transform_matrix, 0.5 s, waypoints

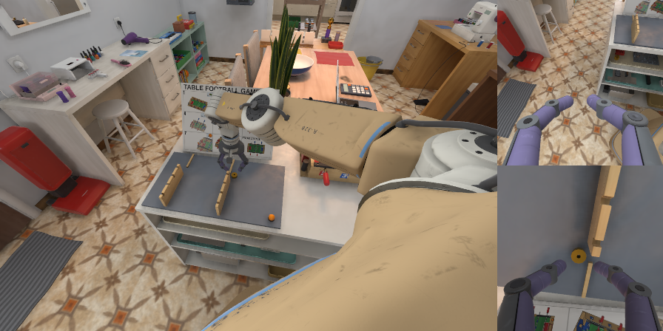R 513 -336 63, 0 0 -100, 69 72 0, 36, tips 0 -27 146, 0 26 147. L 407 383 215, 63 -44 -64, -57 -82 0, 17, tips 0 17 146, 0 -17 146. Base. Head -40 48. Camera 79 -49 654, 51 -43 -74, -64 -77 0
right matrix: -0.723 0.690 -0.002 0.513 0.690 0.723 0.001 -0.336 0.002 0.000 -1.000 0.063; gripper: 0.036; thumb: 0.000 -0.027 0.146; index: 0.000 0.026 0.147
left matrix: 0.528 -0.573 0.627 0.407 -0.368 -0.820 -0.439 0.383 0.766 0.001 -0.643 0.215; gripper: 0.017; thumb: 0.000 0.017 0.146; index: 0.000 -0.017 0.146
base: 0.000 0.000 0.000
head: -0.699 0.837

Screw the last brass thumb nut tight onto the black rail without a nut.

right matrix: -0.723 0.691 -0.002 0.511 0.691 0.723 0.001 -0.338 0.002 -0.001 -1.000 0.024; index: 0.000 0.025 0.147
left matrix: 0.527 -0.573 0.628 0.407 -0.368 -0.820 -0.439 0.383 0.766 0.000 -0.643 0.215; index: 0.000 -0.017 0.147
